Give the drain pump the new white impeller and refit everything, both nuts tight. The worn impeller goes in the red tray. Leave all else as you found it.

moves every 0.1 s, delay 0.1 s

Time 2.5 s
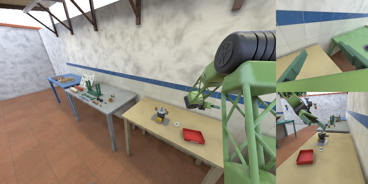C526 R657614413591534524537462415104e581505324

hold
B500503506
B500510520
B500520538
B501528553
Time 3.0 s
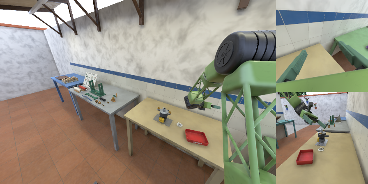C526 R657614413591535525537462415104e583505323

B502532561
B503532561
B504528554
B504520541
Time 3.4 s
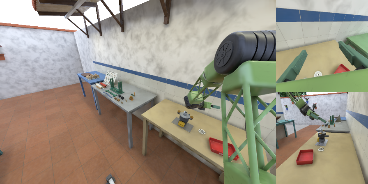C526 R657614413591534524537462415104e584505322

B502510522
hold
hold
hold
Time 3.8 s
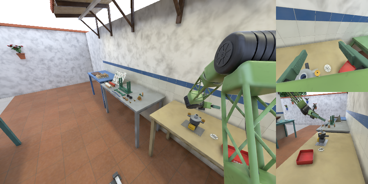C526 R657614413591534524537462415104e580505325

hold
R500501500501501501500
R499504500507505506500
R498508501516509513500
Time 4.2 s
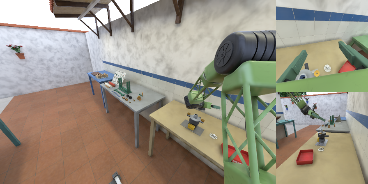C526 R657615413590535524536464414104e581505324

R495511502526516521500
R492514504533522527500
R488513507536526529500
R487510510536528528500
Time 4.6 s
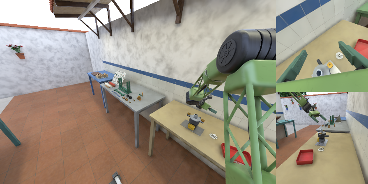C526 R654620415582555519516512402104e581504323

R487506512535529526500
R487505513533530525500
R488503513532532524500
R489501514532535524500
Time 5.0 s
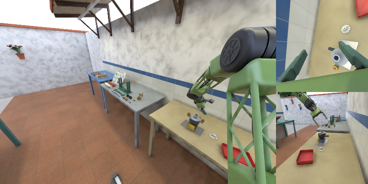C526 R649622420566573520462554425104e582503321

R491501513531538523500
R492500512529539521500
R493501510525540520500
R494501507523540519500
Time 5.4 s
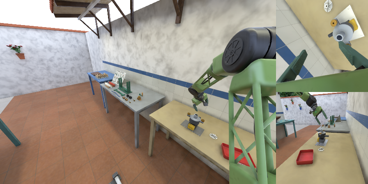C526 R645623425552583522418555487104e584503321

R496503505521542519500
R495505502519545519500
R494508500517547519500
R492510497514547518500
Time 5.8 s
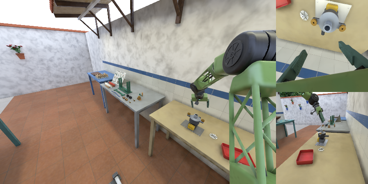C526 R643624427541590518421525555104e586505322

R490511496511548518500
R487512494509548518500
R483512493506548518500
R480511493504548518500
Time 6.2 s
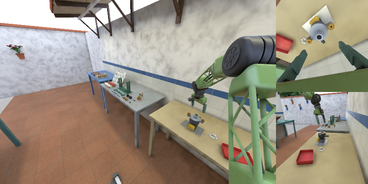C526 R638629425525596509475498597104e589508325

R478511495501544517500
R479508496500538515500
R483505497499527512500
R489503498499517508500
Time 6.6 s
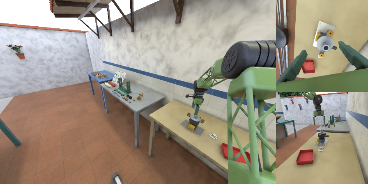C526 R629633423505600501536497593104e592511328

R495501499499508504500
hold
R500500500
hold
hold
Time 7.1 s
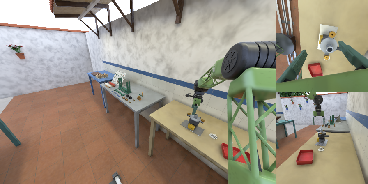C526 R627633422500600500546500589104e593511329

hold
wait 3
R510504495500508500460
R520509490500518500460
R530516485500526500460
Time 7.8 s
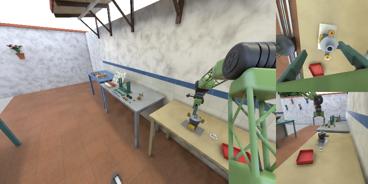C526 R630634421500600500553500585100e594512329

R533521483500531500460
R536527483500534500460
R532531484500533500471
R522530489500528500500
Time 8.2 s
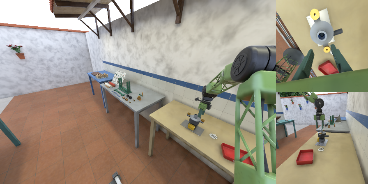C526 R644644414500600500585500553045e602514328

R513526494500521499500
R505522498500511499500
R501516499500503500477
R500508499
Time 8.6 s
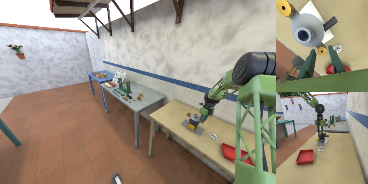C526 R648655411500600500596500529036e608519331

hold
hold
hold
hold
